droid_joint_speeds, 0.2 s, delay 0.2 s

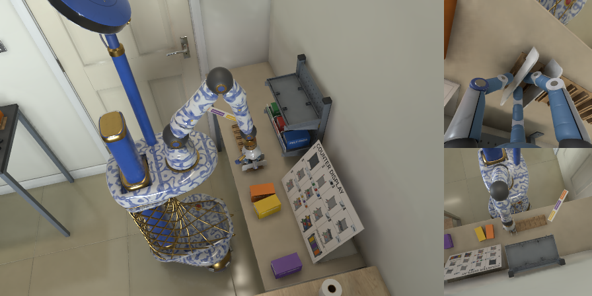R joints 11 32 1 136 3 6 -99, 388 -56 842, 9 0 -100, 7 100 0, 20, tips 0 -18 147, 16 9 147, -15 9 147. Torso joints 577. Base. Camera 56 -964 2217, 12 60 -79, 95 -29 -8

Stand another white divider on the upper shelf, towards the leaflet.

[0.00, 0.00, 0.00, 0.00, 0.00, 0.00, 0.00, 0.98, 0.000, 0.019, 0.000, -0.014, -0.010, 0.001, 0.013, -0.008, 0.001, 0.000, 0.000, 0.000, 0.00]
